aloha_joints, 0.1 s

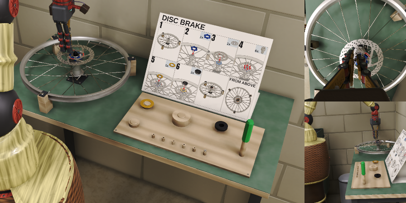R joints -1 25 28 79 0 48 -83, 668 14 145, -1 0 -100, 99 -11 -1, 7. Torso joints 251. Base. Camera -619 -386 969, 78 4 -63, 9 -99 4
[-0.018, 0.441, 0.495, 1.375, 0.003, 0.831, -1.443, 0.05, 0.251, 0.000, 0.000, 0.000]

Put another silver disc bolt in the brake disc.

[-0.020, 0.454, 0.506, 1.373, 0.001, 0.800, -1.444, 0.00, 0.251, 0.000, 0.000, 0.000]
